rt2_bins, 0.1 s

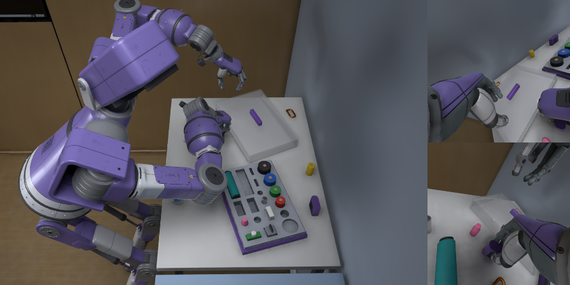R 375 251 48, 0 0 -100, 78 63 0, 20, tips 15 29 124, 24 64 125, 7 64 125, -10 40 63. L 424 354 189, 0 0 -100, -100 2 0, 40, tips 15 -19 125, 24 -74 125, 6 -74 126, -10 -41 66. Base. Camera 350 -761 1141, 1 66 -75, 100 -1 0

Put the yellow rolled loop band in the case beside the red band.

0 130 117 137 128 128 124 243 128 128 128 128 128 128 128 128 128 128 128 128 138 118 125 130 126 117 149 128 128 128 128 128 128 128 128 128 128 128 128 128 128 128
